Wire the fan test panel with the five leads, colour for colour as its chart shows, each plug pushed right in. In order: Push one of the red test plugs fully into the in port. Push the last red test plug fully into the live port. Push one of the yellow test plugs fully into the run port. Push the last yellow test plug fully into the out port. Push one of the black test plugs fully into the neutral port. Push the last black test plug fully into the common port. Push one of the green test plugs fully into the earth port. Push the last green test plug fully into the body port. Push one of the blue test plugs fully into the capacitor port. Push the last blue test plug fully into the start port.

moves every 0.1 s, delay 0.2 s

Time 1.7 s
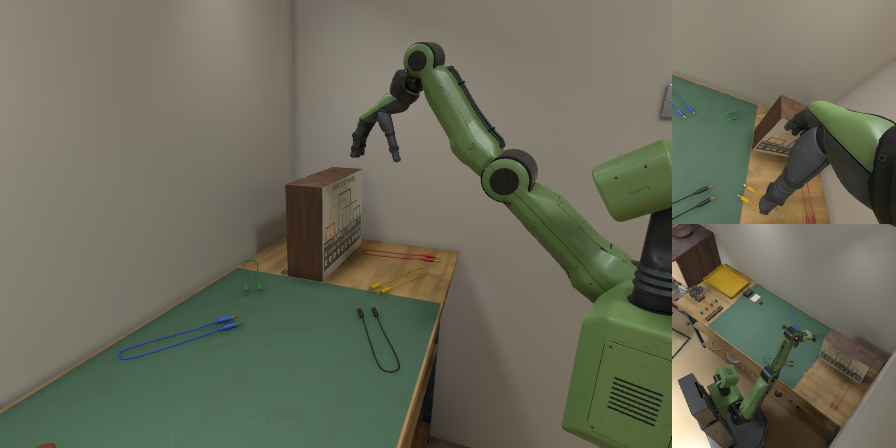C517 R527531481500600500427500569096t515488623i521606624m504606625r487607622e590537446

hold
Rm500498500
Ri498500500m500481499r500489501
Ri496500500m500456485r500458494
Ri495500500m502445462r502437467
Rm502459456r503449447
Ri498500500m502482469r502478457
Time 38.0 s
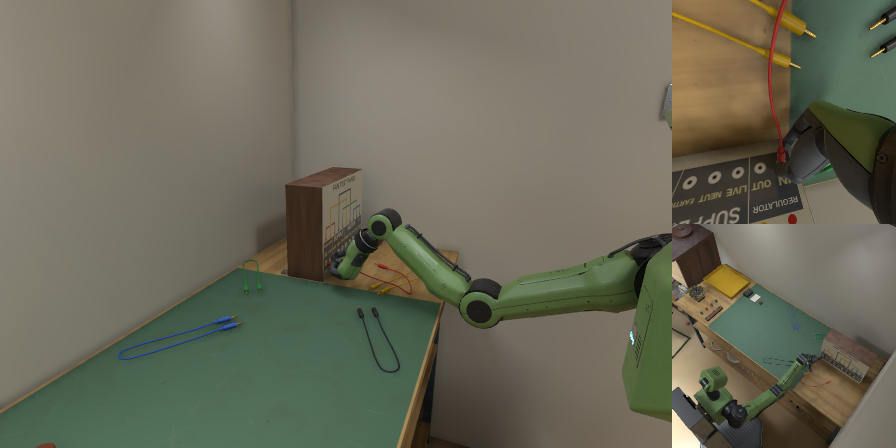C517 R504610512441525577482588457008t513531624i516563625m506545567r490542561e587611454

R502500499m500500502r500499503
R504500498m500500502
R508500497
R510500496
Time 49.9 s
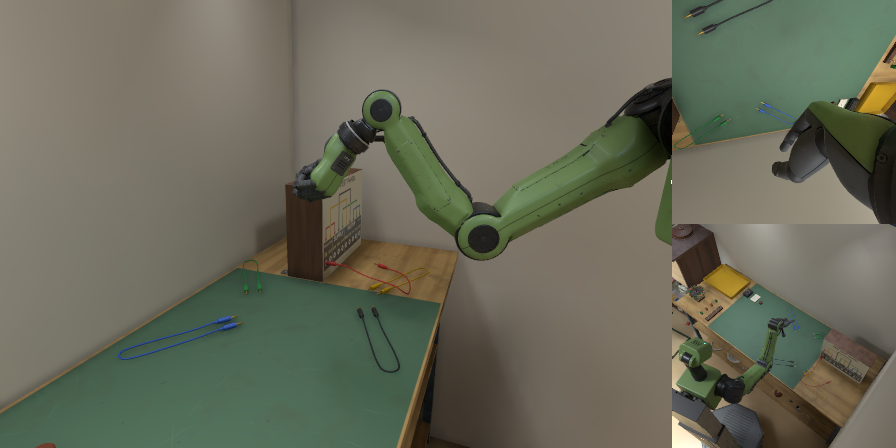C517 R484542446425528560484580442009t515530624i516564625m506543574r490540566e570560427

B500500585
R500499499500500500500 B500500587
B500500588
B500500589
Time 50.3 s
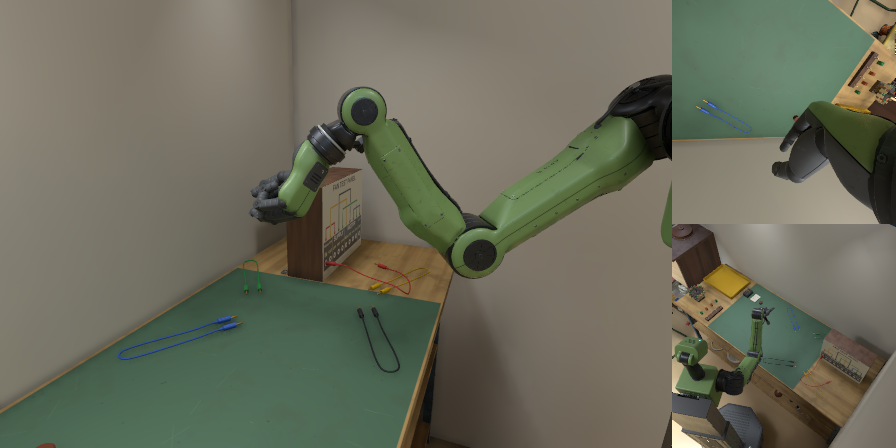C517 R470542406413528540498580440009t515530624i516564625m506543574r490540566e559560407

B500500590
B500500591
B500500591
B500500589
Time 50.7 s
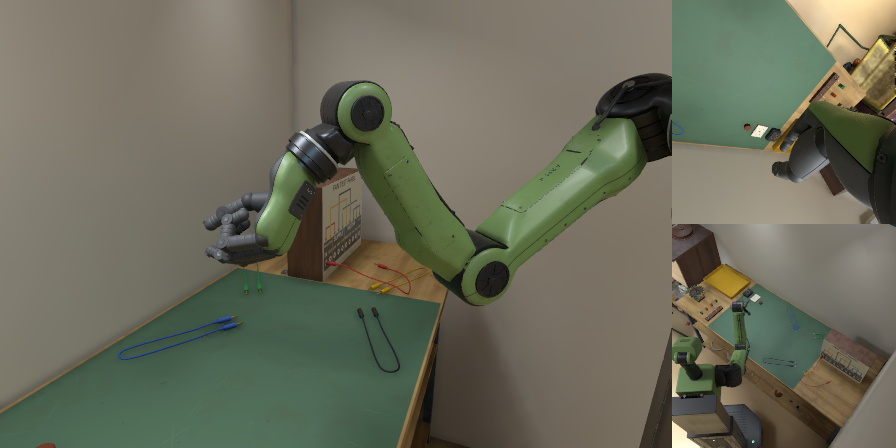C517 R467542359405528517513580441009t515530624i516564625m506543574r490540566e552560384

B500500587
B500500585
B500500583
B500500579
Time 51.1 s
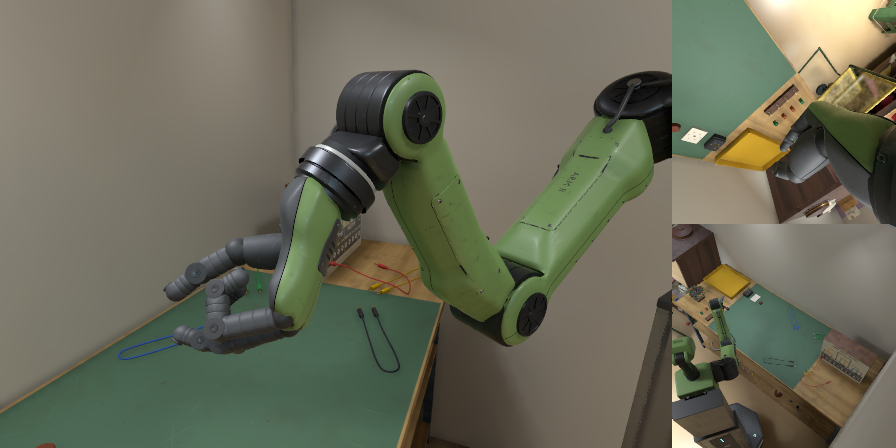C517 R477542309405528490529580447009t515530624i516564625m506543574r490540566e553560353

B500500576
B500500572
R500500501 B500500567
B500500561
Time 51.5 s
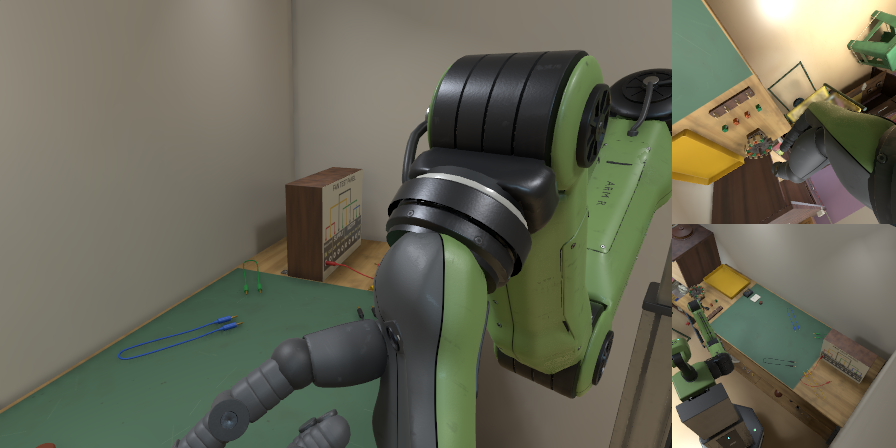C517 R492542277408528471539580454009t515530624i516564625m506543574r490540566e557560337

B500500556
B500500551
B500500546
B500500539
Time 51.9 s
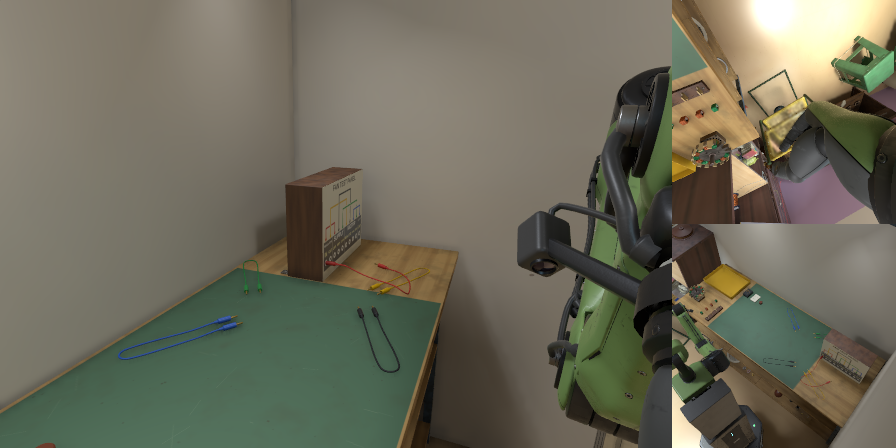C517 R510542251415528456546580461009t515530624i516564625m506543574r490540566e564560321

B500500533
R500500501 B500500526
B500500519
B500500512
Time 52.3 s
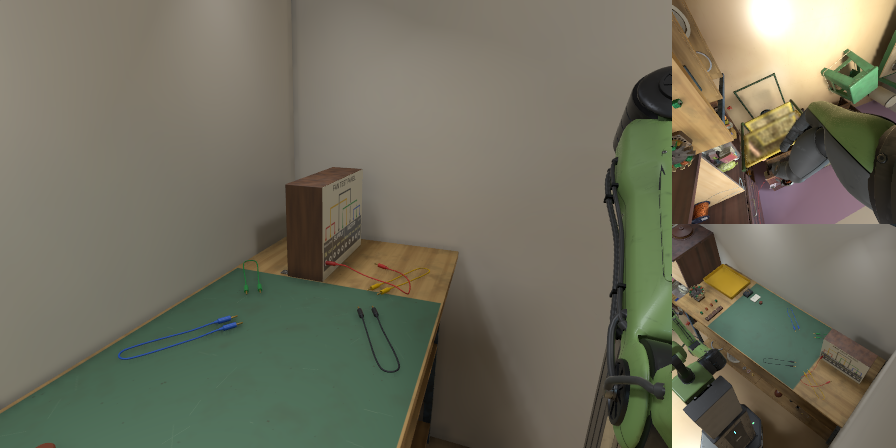C517 R524542237420528447550580467009t515530624i516564625m506543574r490540566e570560312

R499499501
B495500501
B485500500
B472500500
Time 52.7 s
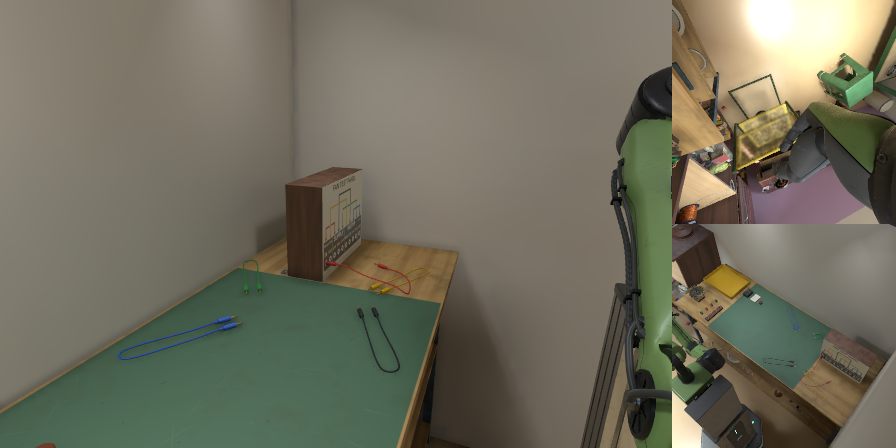C517 R527542234421528445551580468009t515530624i516564625m506543574r490540566e572560309

B461500500
B451500500
B443500501
R500500500500500500500 B437500501
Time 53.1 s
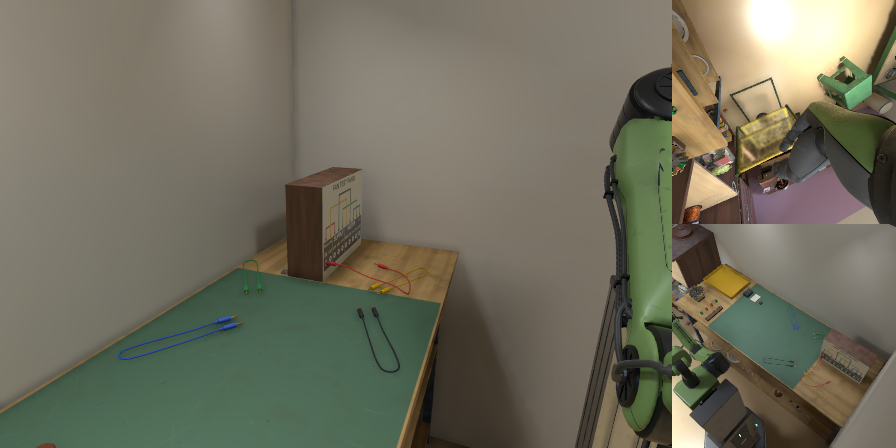C517 R533542247421528445551580468009t515530624i516564625m506543574r490540566e578560323

B433500501
R501499501 B431500501
B430500501
B433500501
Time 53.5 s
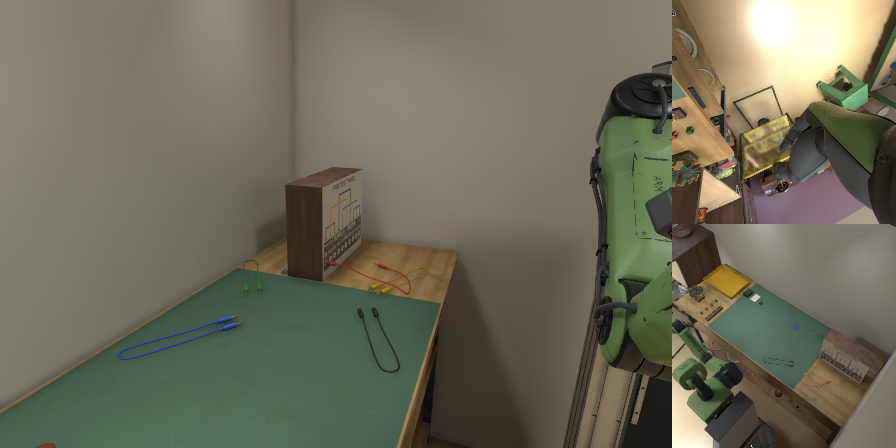C517 R543542268422528445551580468009t515530624i516564625m506543574r490540566e586560341

B438500501
B445500501
B454500501
B464500501
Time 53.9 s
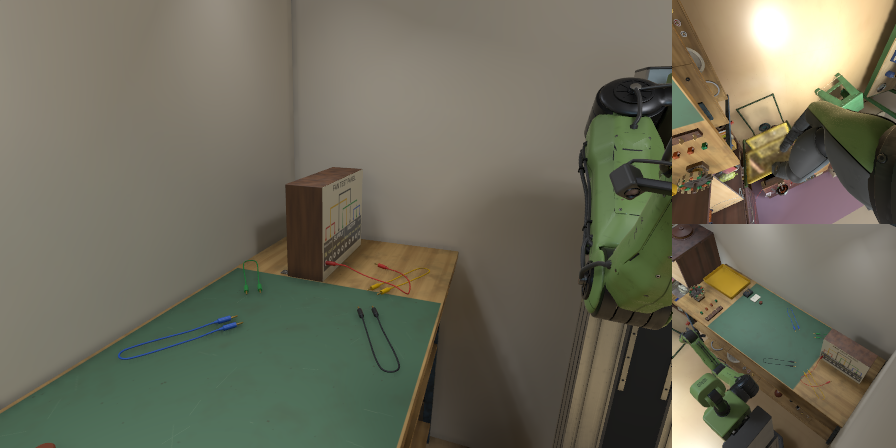C517 R554542293422528444551580468009t515530624i516564625m506543574r490540566e597560366

B476500501
B488500500
B497500497
B501500490
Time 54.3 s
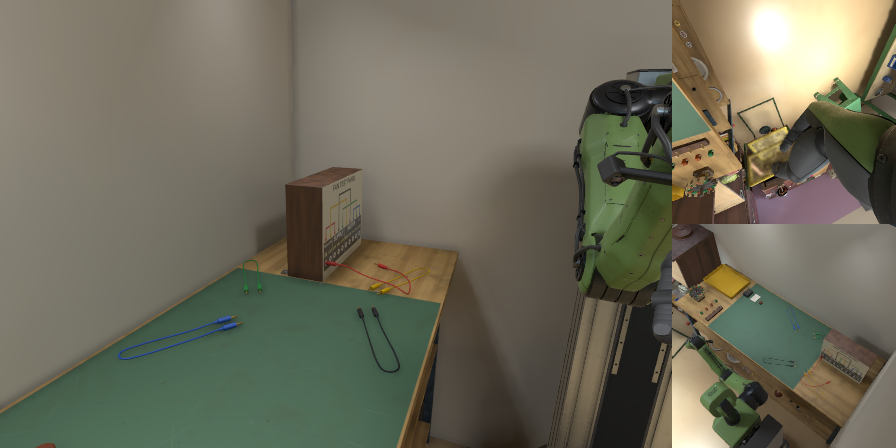C517 R560542306422528444551580468009t515530624i516564625m506543574r490540566e604560381

B501500479
R499499502 B500500469
B499500460
B500500452
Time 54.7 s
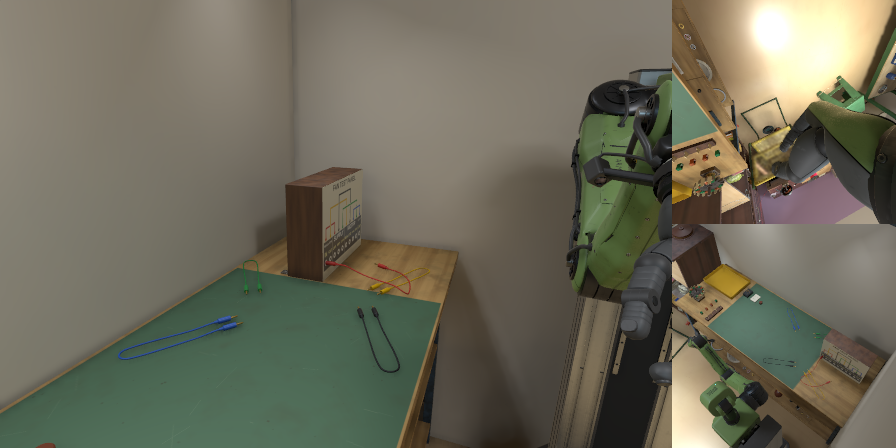C517 R554543309420528447550580467009t515530624i516564625m506543574r490540566e602560383

B500500444
R500501500 B500500437
B500500430
R500499502 B500500425
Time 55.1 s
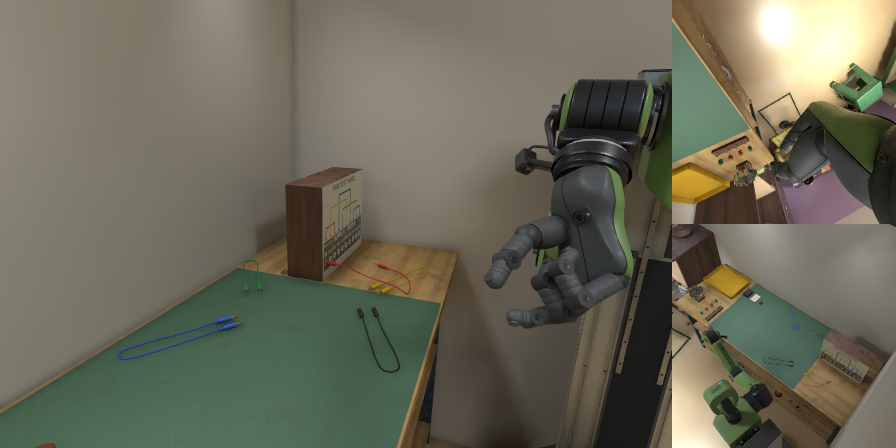C517 R537542329413528459544580460009t515530624i516564625m506543574r490540566e595560393

B500500420
B500500417
R500500501 B500500414
B500500413
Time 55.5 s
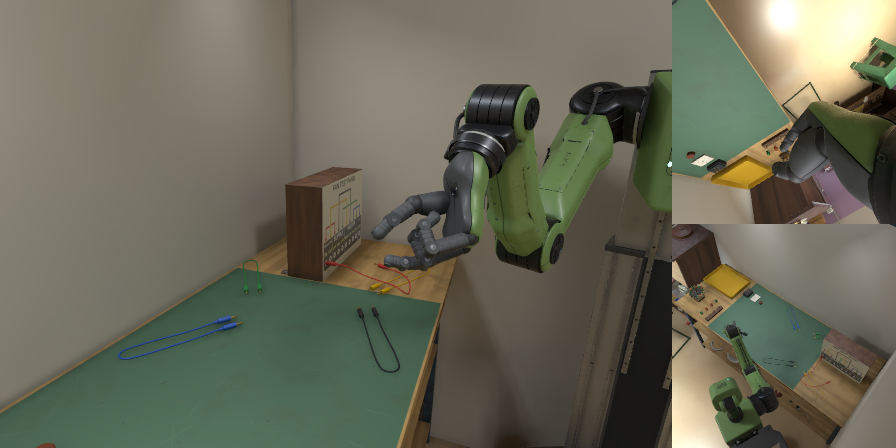C517 R516542363406528479535580451009t515530624i516564625m506543574r490540566e587560412

B500500413
B500500415
B500500417
B500500420
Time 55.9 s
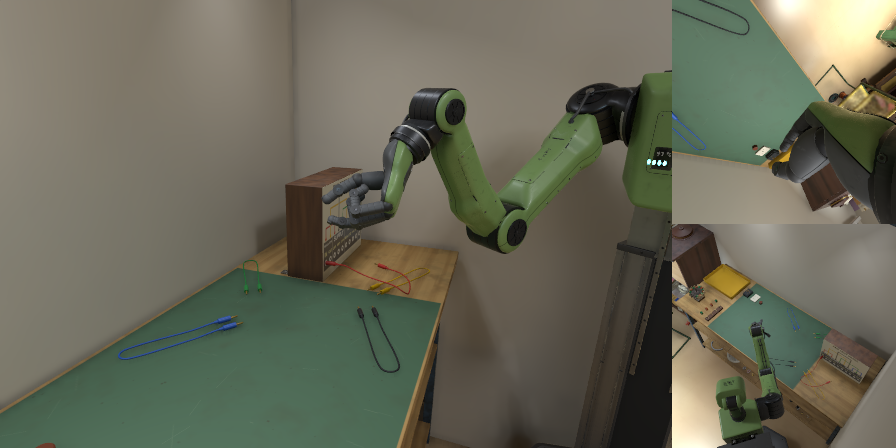C517 R501542406404528503522580444009t515530624i516564625m506543574r490540566e582560436

B500500424
B500500429
B500500436
R500499499 B500500443
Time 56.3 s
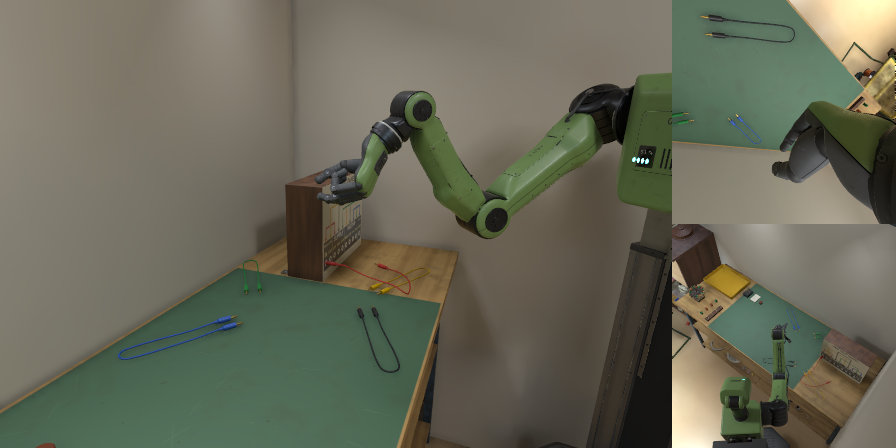C517 R498542446407528524509580441009t515530624i516564625m506543574r490540566e584560458

B500500451
B500500460
B500500470
R499500499 B500500479
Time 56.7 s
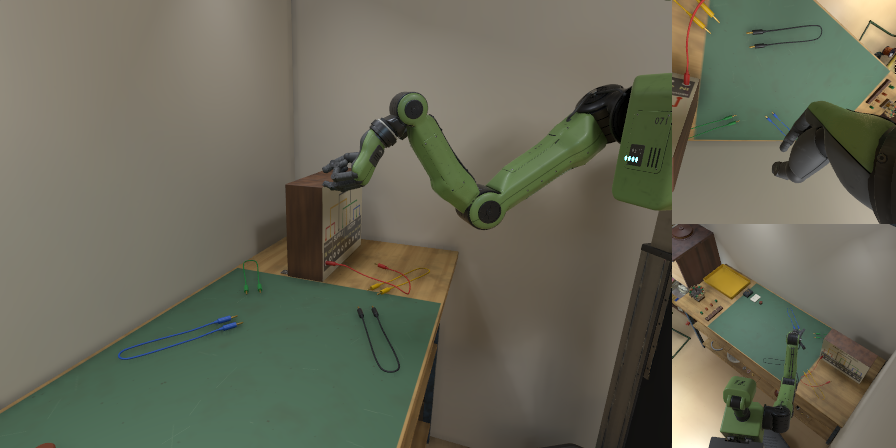C517 R501542475412528538499580440009t515530624i516564625m506543574r490540566e588560474

B500500488
hold
R500500499
hold
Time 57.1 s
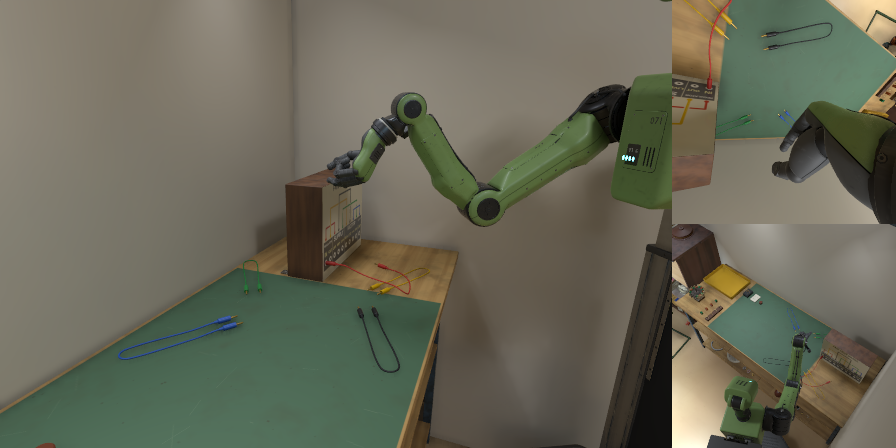C517 R503542484414528543496580440009t515530624i516564625m506543574r490540566e590560480

hold
hold
R500508508497505501500
R501517516494510502500
R502527525491516503500
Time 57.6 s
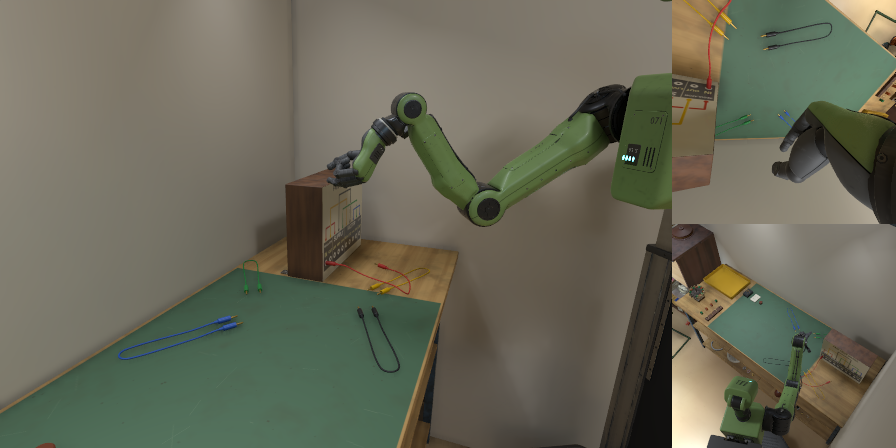C517 R503542484414528543496580440009t515530624i516564625m506543574r490540566e590560480

R503531529489518503500
R505535532488520504500
R506534532488520505500
R508534532488520506500
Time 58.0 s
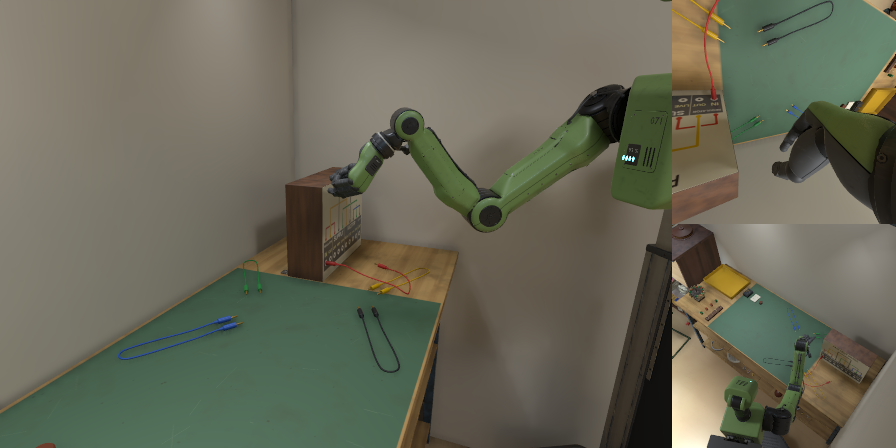C517 R504552493423531556481572434009t515530624i516564625m506543574r490540566e595566486

R509533532488519507500
R511532531488518508500
R512531530487517508500
R513530529487517509500
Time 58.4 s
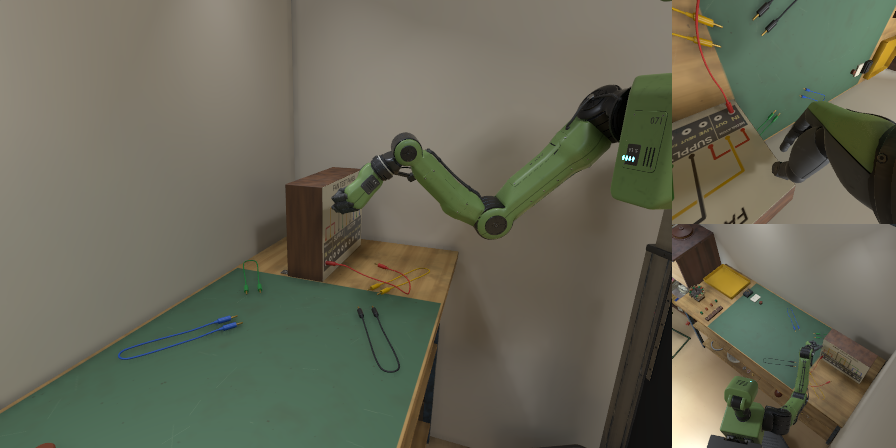C517 R508568508439536571453556431009t515530624i516564625m506543574r490540566e607575498

R514529529487516509500
R515528528487515509500
R515527526486514510500
R516525525486513510500
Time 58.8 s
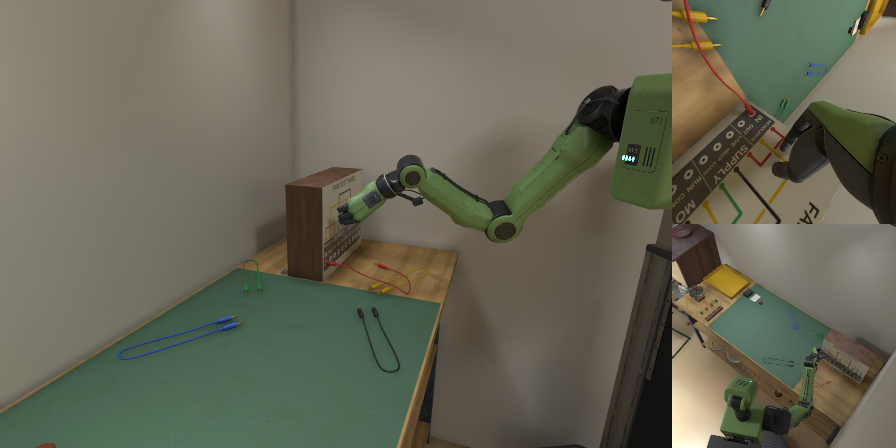C517 R514580520452543576432536436009t515530624i516564625m506543574r490540566e618579509

R517524523486512511500
R518522522485510511500
R518521520484509511500
R518518517484508510500
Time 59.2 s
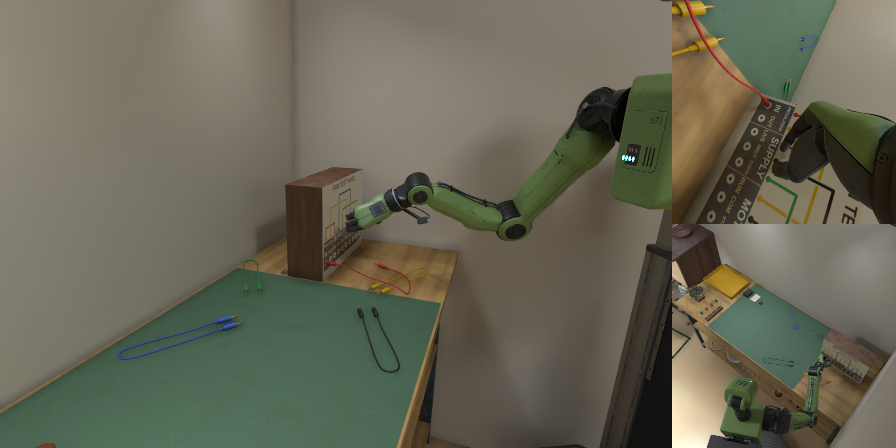C517 R520590529458551575419516444009t515530624i516564625m506543574r490540566e627580517

R517517514485506509500
R514513510487504507500
R511509507490503505500
R506504503
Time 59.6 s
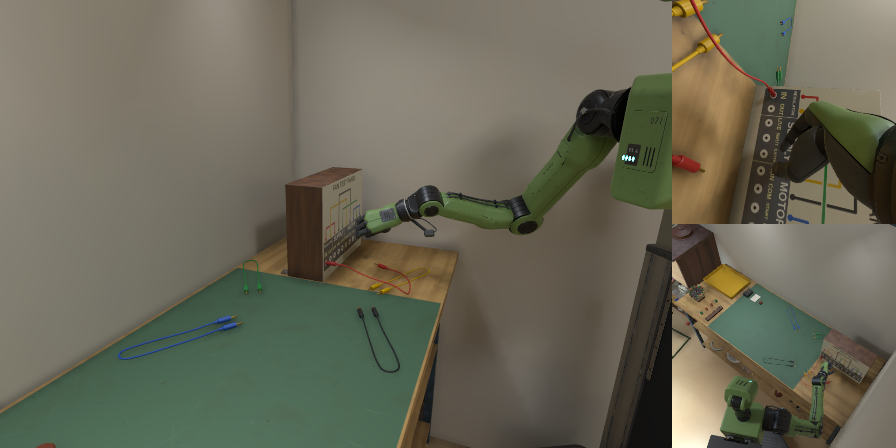C517 R528599537457561566412490453009t515530624i516564625m506543574r490540566e642578529

R502502501498500501500
hold
hold
R503505499501498500500
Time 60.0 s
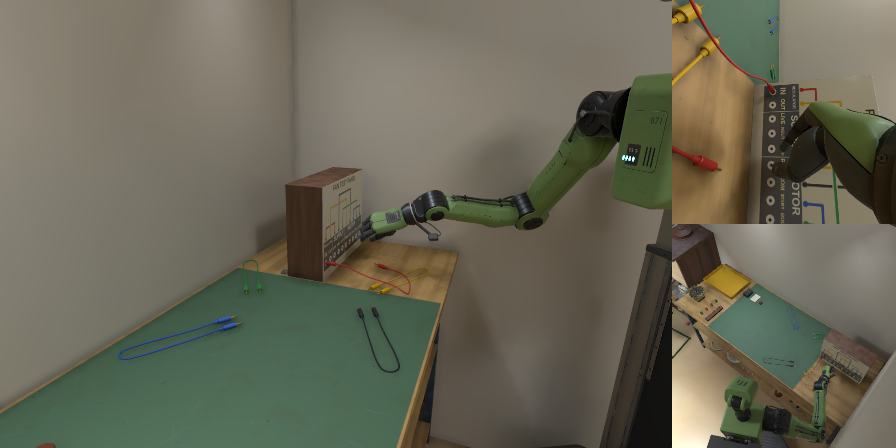C517 R530601538456564563412483455009t515530624i516564625m506543574r490540566e644577531

R506510498502496500500
R511516496503493501500
R514519495504491501500
R517521494504490501500
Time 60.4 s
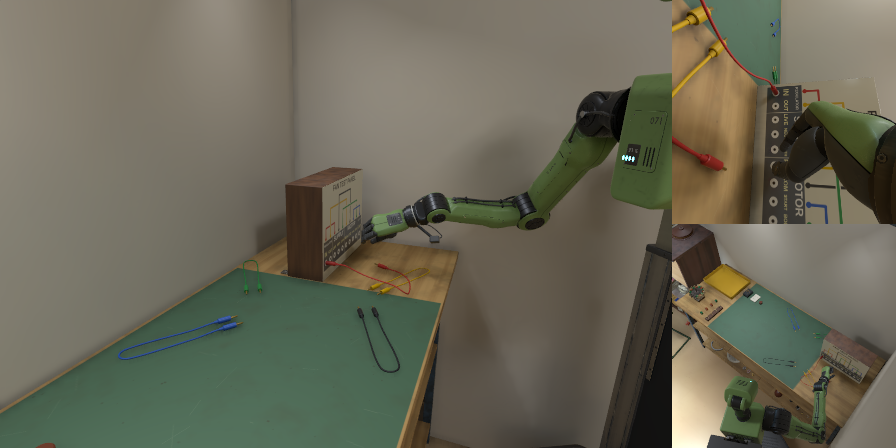C517 R531603537454563562414484452009t515530624i516564625m506543574r490540566e648577531

R518521494503490502500
R519521494503490502500
R519520494503491501500
R514519496502494501500
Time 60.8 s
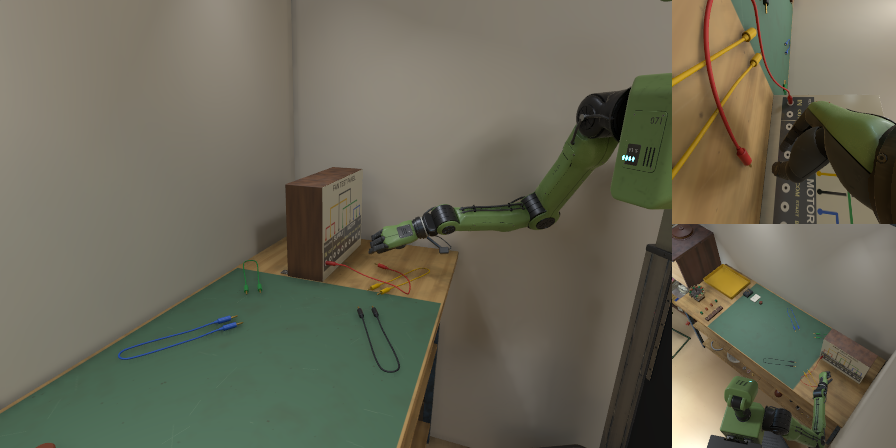C517 R537611535445559559421485441009t515530624i516564625m506543574r490540566e654577532

R507518498
R502514499500499500500
R500509500
R500505500
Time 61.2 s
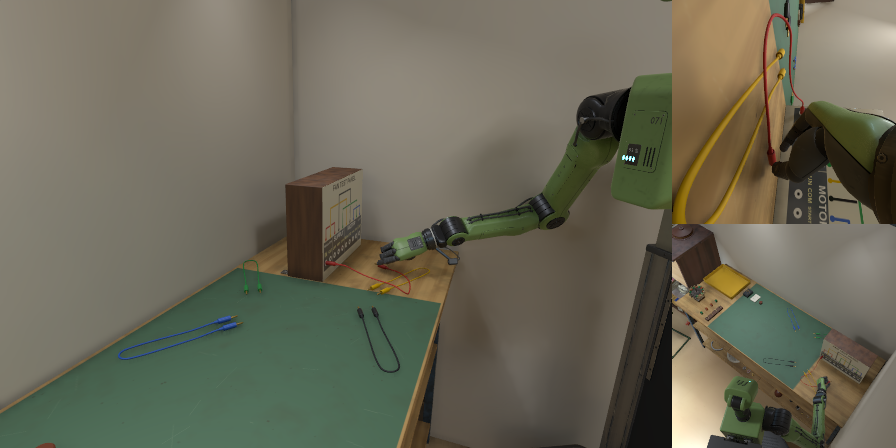C517 R542619533439557555427485434009t515530624i516564625m506543574r490540566e660578532

hold
Rt504499500
hold
Rt504503500i500497500
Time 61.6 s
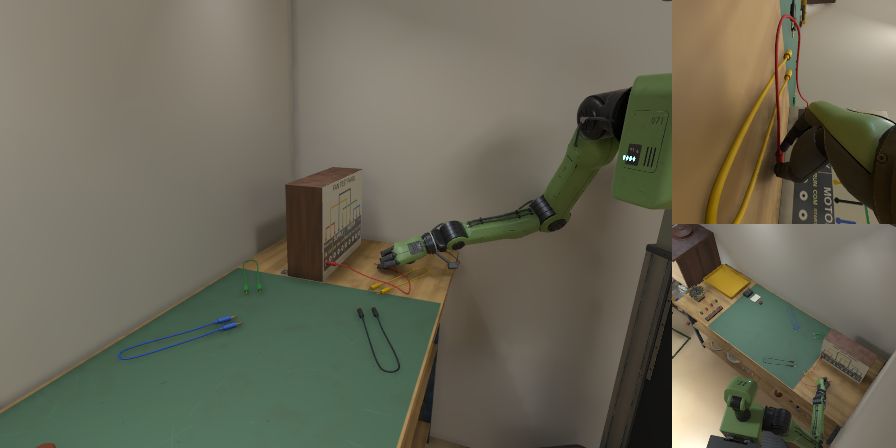C517 R542621533439556555427486433008t512530624i516564625m506543574r490540566e660579530

R500503501
Ri500496500
Rt503504500i500496500
R500503500t503504500i500496500
Rt504504500i501496500
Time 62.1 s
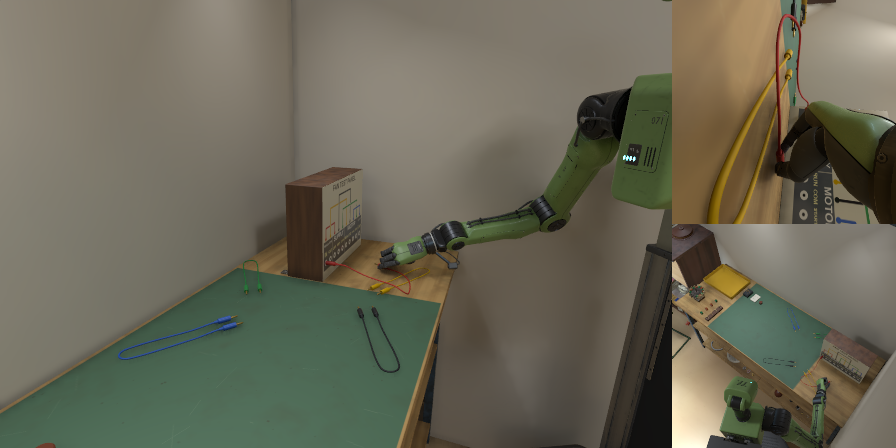C517 R542621533439556555427486433004t511532624i516560625m506543574r490540566e659579530

Rt504504500i500496500
Rt504500500i500495500
Rt504503500i500497499
Rt504508498i501493497m500500498r500501498
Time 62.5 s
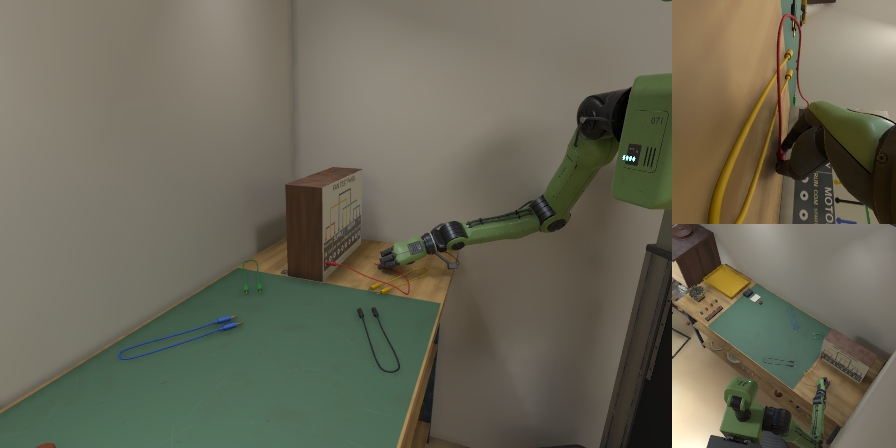C517 R542621533439556555427485433001t511534624i516557626m506543574r490540566e659579530

Rt505513496i502490495m501500497r500500497
Ri502490496r500500497
Rt504511497i502489496m500500497r500500497
R501502501t504511497i502488496m500500497r500500497
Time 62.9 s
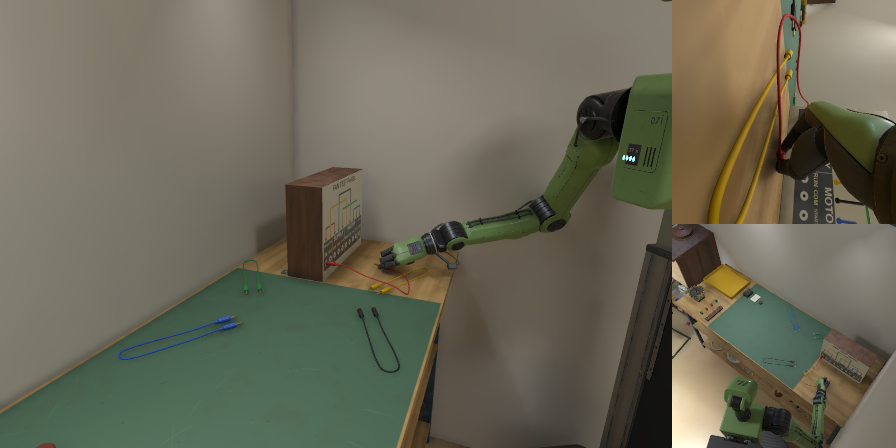C517 R542621533438556555427485433000t512536624i516557625m507543571r490540563e659579530

R501498500m500500497r500500497
R501494500i502487496m500500497r500501497
R501489500t504510497i502489496m500500497r500501497
R501488500t502507498i501494498m500500497r500501497
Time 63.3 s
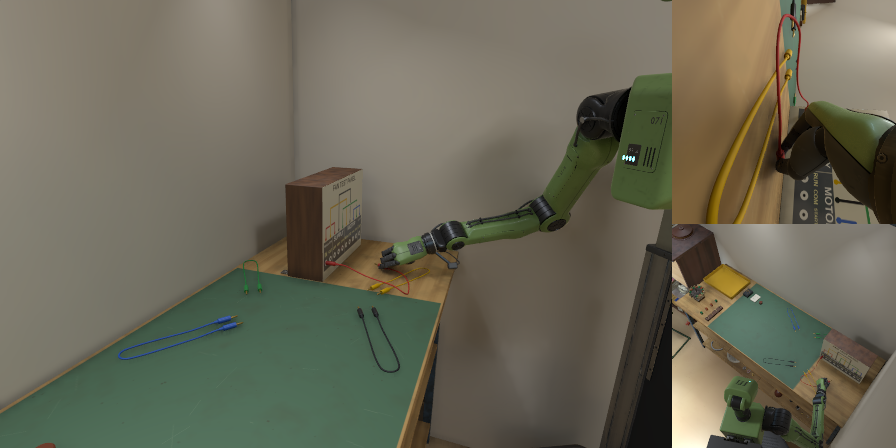C517 R542621533439557555427486434000t512536624i516556625m507543568r490540560e659579531

R500488500t502506499m500501498r500501498
R499489500i501495499r500501500
R499488500i501495498
R499487501501501500500m500500501r500500502
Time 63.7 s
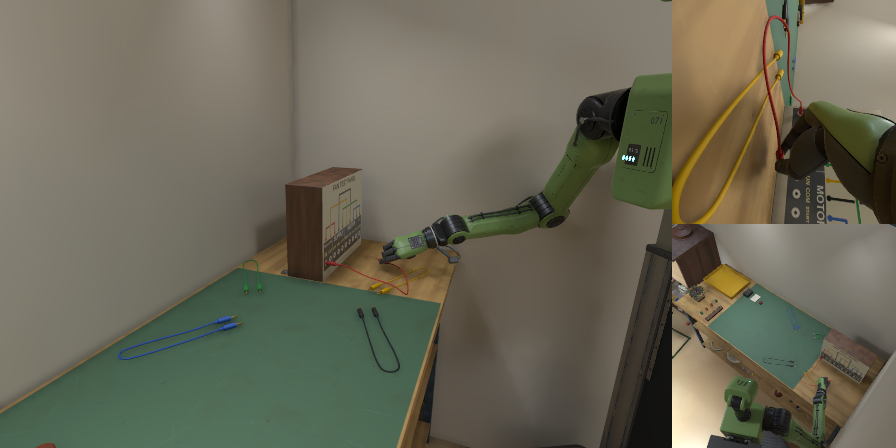C517 R542615533439557555427485434001t513535624i516556626m507544565r490542557e660576534

R495483501505502498500
R490481501509504496500
R485488499513504493500
R483499496516503490500
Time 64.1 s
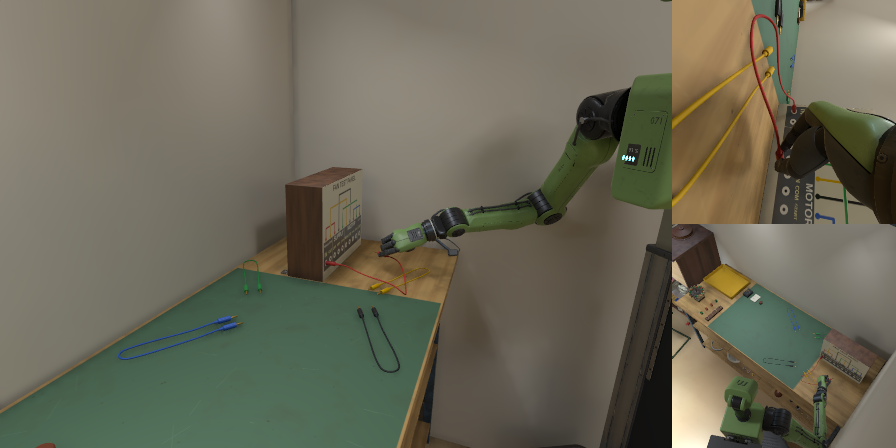C517 R541610534441555559425490434001t513535624i517557625m507544566r490542559e659575536

R481504491516501488500
R481504486514499487500
R483502481512497487500
R485500478511495487500t500506498
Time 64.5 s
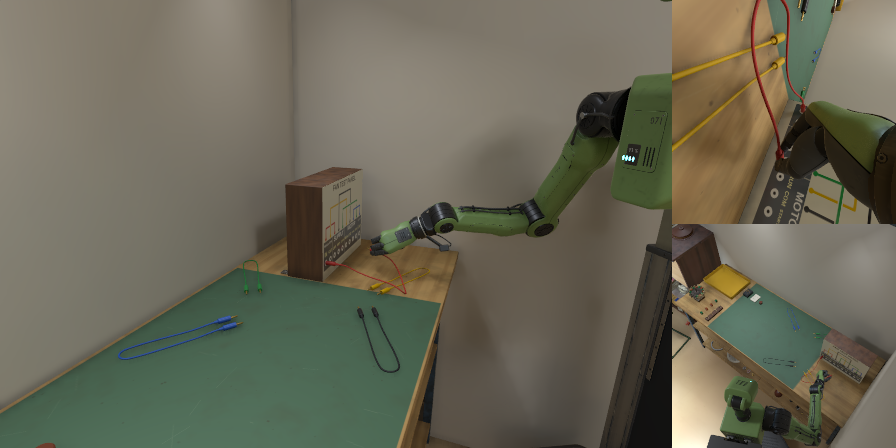C517 R535609532451549572423514437001t513535624i517557625m507544566r490542559e649581526

R487499479508494489500
R490499483506495492500
R495499490503497495500
hold
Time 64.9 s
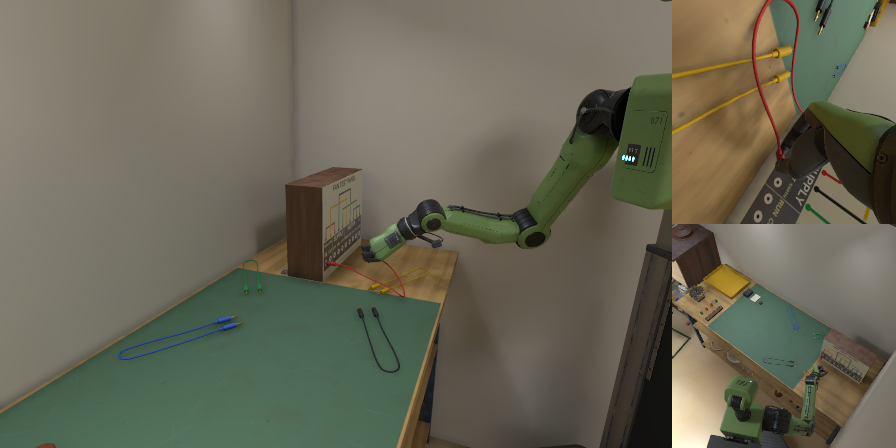C517 R529609524454547575432535436000t512535624i517557625m507544566r490542559e638585514

hold
hold
hold
B500500498
B500500488
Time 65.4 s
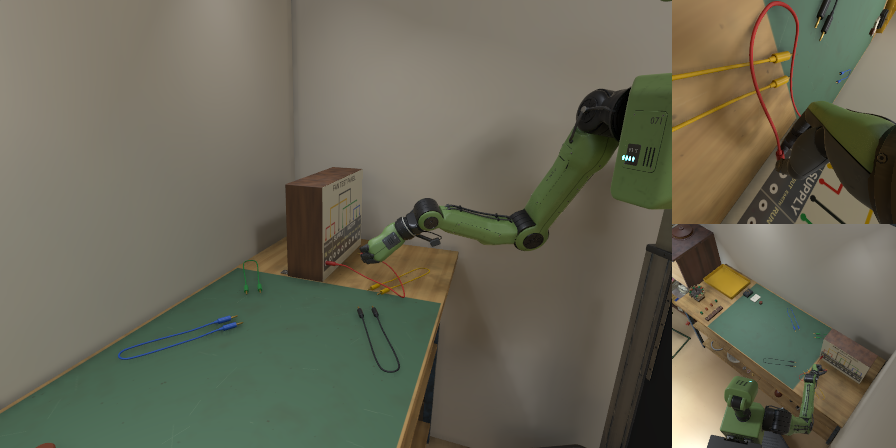C517 R528609523454548575434538435000t512535624i517557625m507544566r490542559e635586511

B500500472
R501500501 B500500456
B500500451
R501500501 B500500460
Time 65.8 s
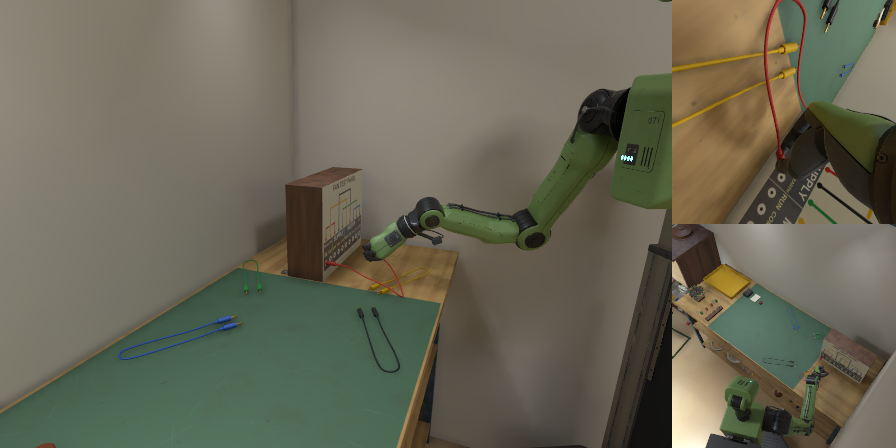C517 R534609533459547578430538440000t512535624i517557625m507544566r490542559e640586514

B500500478
R499500499
R498500498
hold
